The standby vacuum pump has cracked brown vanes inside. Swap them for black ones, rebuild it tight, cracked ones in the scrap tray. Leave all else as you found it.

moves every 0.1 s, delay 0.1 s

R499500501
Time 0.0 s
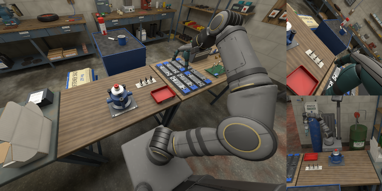C551 R549570357500600500455500589081t513490603i518589604m503590605e561558265

R499497501
R499490501e500491500
R500481501e500482501
R500474501e500474501
R500472501e500472500
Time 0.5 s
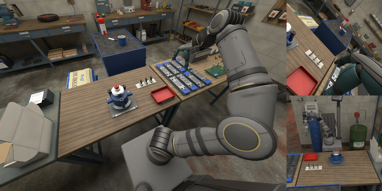C551 R549569357500600500455500589081t513490603i518589604m503590605e561558266

R500474501e500472499
R500482501e501479499
hold
hold
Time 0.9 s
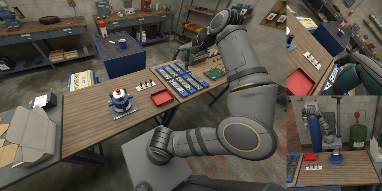C551 R549570358500600500455500589081t513490603i518589604m503590605e561558266

hold
hold
B499499500
B495490500
B489478500
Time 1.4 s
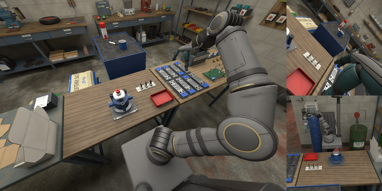C551 R549570358500600500455500589081t513490603i518589604m503590605e561558265

B484470500
B485472500
B491483500
hold
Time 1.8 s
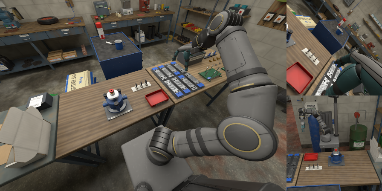C551 R549570358500600500455500589081t513490603i518589604m503590605e560558266

hold
hold
hold
hold
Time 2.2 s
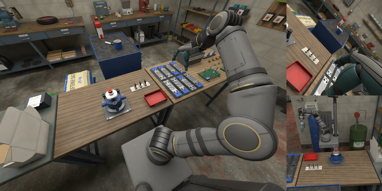C551 R549570358500600500455500589081t513490603i518589604m503590605e561558265

R499500501
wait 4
Ri501500500
Rm501500500
Ri502500500m502500500
hold
hold
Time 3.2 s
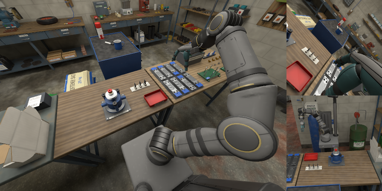C551 R549570357500600500455500589081t513490603i520589604m505590605e561558265

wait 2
R487504501t500501500i500497501m500499500
R473510500t500506501i500491501m500493500
R454517500t500511501i500486501m500488500
R440522499t500515501i500488500m500488500
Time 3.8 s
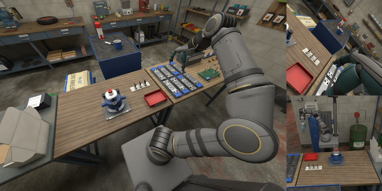C551 R544572357500600500455500589078t513493604i520583606m505586605e560558265

R430525499500502500500t500513500i500490500m500488500
R426527498500504500500t500511500i500490500m500488500e484492495
R425528498500510500500t500505500i500496500m500493500e478489497
R426528498500517501500t500505500i500496500m500495500e471486499
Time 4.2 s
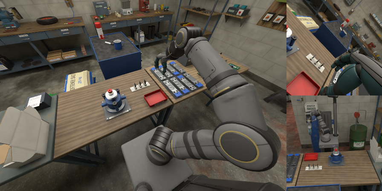C551 R522580357501600500458500591049t513508605i520569606m505570605e556555262

R425528498500524501500t500506500e462483501
R425528498500530501500t501523496i499489499m500490498e456482507
R425528499500536501500t500501500i500499500m500499500e450483516
R425528499500540501500m500501500
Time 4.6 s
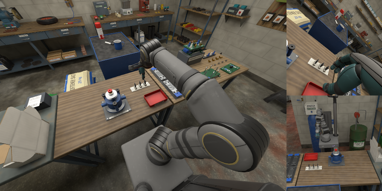C551 R498589356501600500484500599029t513521604i519562605m505564605e545550262

R425528499500544501500m500503501
R425528499501547501500
R425528499501551501500
R426528498501553501500
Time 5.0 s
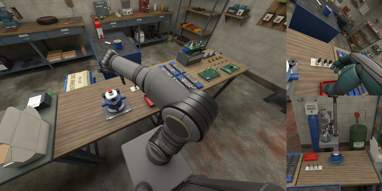C551 R474598355501600499533501594041t513513605i520566606m505566605e526546273

R431526498501552501500
R438524498501548500500
R452520498501539500500
R467514499501529500500
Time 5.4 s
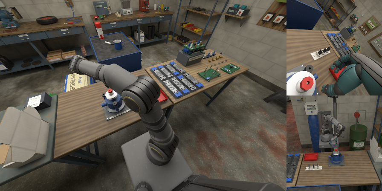C551 R452606355500600500579500562041t513513605i520566606m505566605e501553292

R482508499500517500500
R492503500
hold
hold
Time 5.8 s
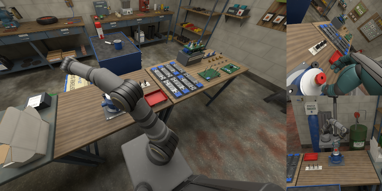C551 R445609354500600500589500545041t513513605i520566606m505566605e489562298

hold
hold
hold
hold
R501499502
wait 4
R501508501500501501500
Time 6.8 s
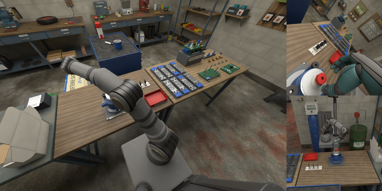C551 R445609354500600500589500545041t513513605i520566606m505566605e489562298

R501516501500502501500
R501523501500503500500
R501525501500503500500
R500521501
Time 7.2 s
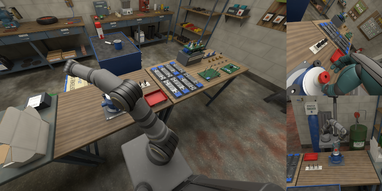C551 R445613355500600500590500544041t513513605i520566606m505566605e489562299

R500516501500502500500t500504500i500497500m500497500
R500510501t500506500i500495500m500495500
R501506501i500494500m500495500
Rt500505500i500500499m500500499
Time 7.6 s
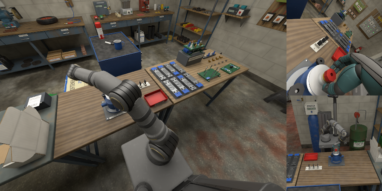C551 R445619355500600500591500541035t513516605i520564606m505564606e488563299

Rt500504500i500501500m500501500
Rt500504500
Rt500504500
Rt500505500
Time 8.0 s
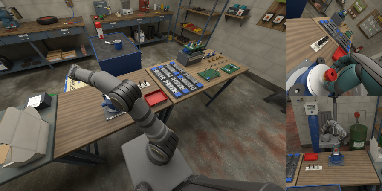C551 R445619355500600500591500541031t513521605i520565606m505564605e488564299

hold
Rt500504500
Rt500504500
Rt500488500
Rt500485499i500499499
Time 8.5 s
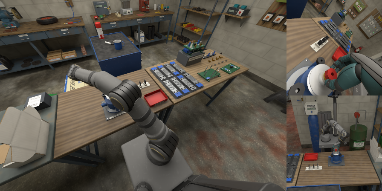C551 R445619355500600500591500541027t513525605i520565606m505565606e488563299

hold
Rt500495499
Rt500501500
hold
R501500502500499500500
R503500504500497500500
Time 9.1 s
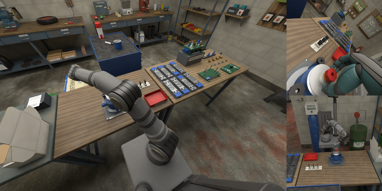C551 R445619355500600500591500541039t513513604i520565605m505564606e488563299

R504500505500496500500t500505500i500501500m500494499
R504499504500496500500
Rm500495500
Rt500504500m500501500
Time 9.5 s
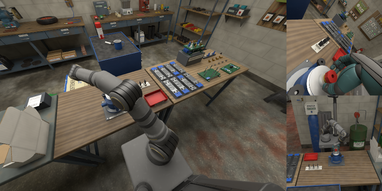C551 R445619356500600500590500544033t513517604i520565605m505561605e488563299

R501500501t499504500m500501500
hold
Rt500499500
Rt501510498i499494500m500494499
Rt502518495i499491499m500491497
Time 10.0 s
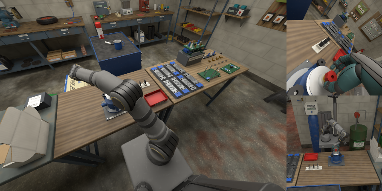C551 R446619356500600500589500545030t513520605i520565605m505561605e489563299

Rt501514496i499493499m500493498
R501499501500496501500t501515495i500495499m500491497
R502499501500490501500t501518494i500495499m500489496
R502499501500484500500t501521493i500494499m500488496
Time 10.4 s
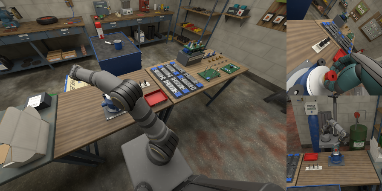C551 R446620356500600500589500546023t514523604i519559604m505559605e489562299

R502499501500480500500t501524491i499492498m499486495
R501499501500478500500t500527489i499491498m499486495
R501499502500478500500t499530487i499490497m500485494
R501499502500478500500
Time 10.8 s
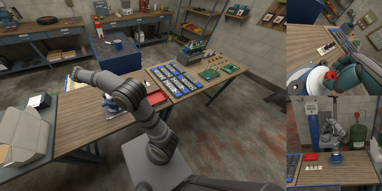C551 R446620356500600500578500562022t517524604i519558604m504558605e493559297

R500499502500477500500t496529487m501485494
R500499502500477501500t494529487i499489497
R500499503500477501500
R500499502500481501500t492529487
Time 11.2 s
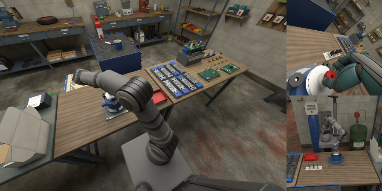C551 R446620356500600500561500579021t520524604i519558604m504557605e497555294

R500499502501487500500
hold
hold
Rt497529487i499491498
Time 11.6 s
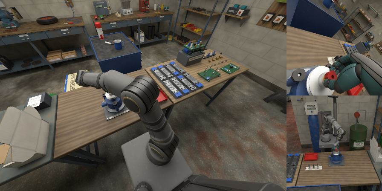C551 R445619356500600500547500588021t514524604i520557604m504558605e501553292

hold
R503499502499496500500t499527489i499493498m500485494
R503499502499477500500t499523491i499495499m500487495
R502499502499455500500t499520493i499497499m500489496
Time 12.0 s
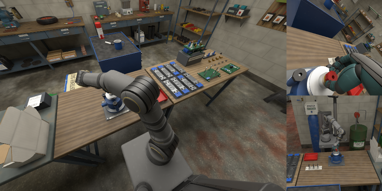C551 R445619356500600500546500589021t511524604i520556604m505558605e501553292

R502499502500438500500t499519494i500498500
R502500502500432500500t499517494i500500499m500490496
R502500502500435500500t500517495m500491497
R502499503501441501500t500516495
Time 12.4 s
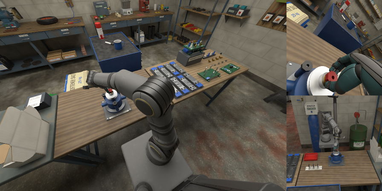C551 R445619356500600499500501600022t510522604i520556604m505558605e511548287

R502499504501447501500m500492497
R501499504501450501500i500500501
R501499505501450501500
R500499505501449502500t499515496
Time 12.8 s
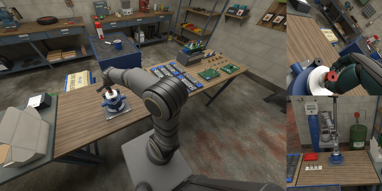C551 R446620355502600498434503575023t512522604i520557604m505558605e516547285

R499499504501443502500m500492498
R499499504500435502500
R498499504500429502500m500493498
R498499503499426503500
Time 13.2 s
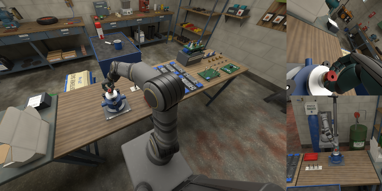C551 R446620356503600500403503523023t513522604i520558605m506558605e515549293

R498499503499425502500
R498499502499425502500t498513497m499495499
R498499502499425501500t499505499m500498500
R498500501499428501500t500499500i500501500m500501500
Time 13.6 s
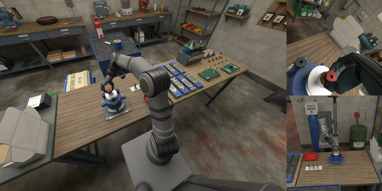C551 R446619356501600501417501444024t513521604i520558605m506557605e511559311

R499500501499448500500t499499500
R500500500499474500500t498498500i500502500m500502500
R501500500500510500500t499498500i500502500m500503500
R501499500500539500500t500494500i500505500m500506500
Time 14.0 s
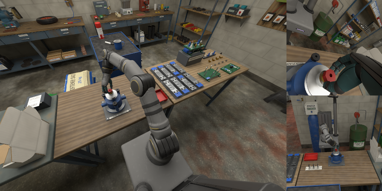C551 R446619356500600500466500406027t513520605i520560605m506559605e502573322

R501499500500560500500t500495500
R501499500500570500500i500503500
R501500500500574501500m499501500
R501500501500576501500
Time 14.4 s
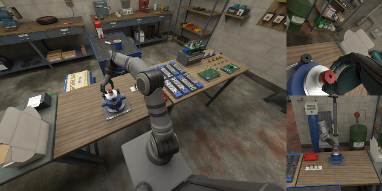C551 R445619356501600500423501436037t513515605i520564605m506564605e510561314

R502500501500577501500
R502500502500576500500
R502499501500569501500
R501499501501560501500
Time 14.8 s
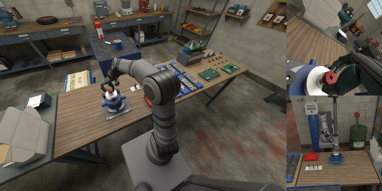C551 R445620356502600499401502516038t513514605i520564605m505564605e515550295

R500499501501553501500
R499499501501550501500
R499499501501549501500
R499498501501550501500
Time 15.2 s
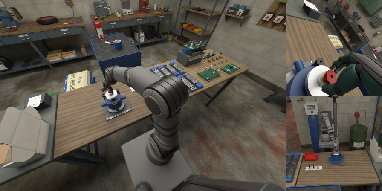C551 R446620356502600499431502572038t513514605i520564605m505564605e516547285

R499498502501556501500
R500498503502564500500t500502500i500499500m500499500
R500498503502571500500t500506500i500496500m500495500
R500498503502575500500
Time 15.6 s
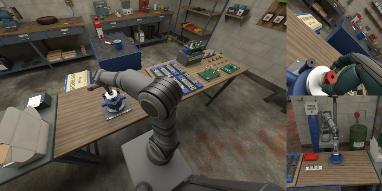C551 R445620356500600497484503599038t513514605i520564605m505564605e511548286

R501499501502560500500t500505500i500495500m500495500
R501500500502537499500t500500499i500496500m500495500
Ri500496500m500495500
Rt500499500i500496500m500501500
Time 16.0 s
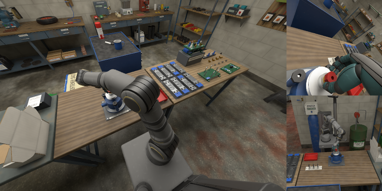C551 R446619356499600500551500586027t513519605i520559605m505559605e500553292

Ri500496500m500501500
Rt500499500i500496500
Rt500501500i499500500
Rt500506499i499498499m500497499
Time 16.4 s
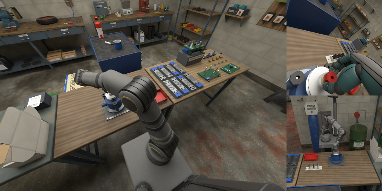C551 R446619356500600500555500584026t513519604i520556605m505558605e499554293

Rt501513497i499495498m500494498
Rt501515496i499493498m500493497
R501499501500493500500t500510498i499495499m500495498
R501499501499472500500i499495499m500495499
R501499501499449501500t500510498
R501499500499433501500i500495499m500495499
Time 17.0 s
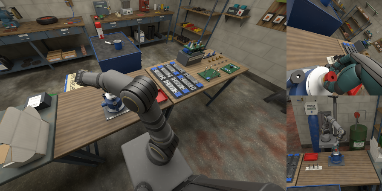C551 R446619356500600500547500588023t513521604i520555605m505557605e501553292

R501499500500429500500t500513497i500494499m500495498
R501499500501434500500t500514496i499494498m500494498
R501499501501442501500t500515496i499493498m500493498
R501499502501448501500
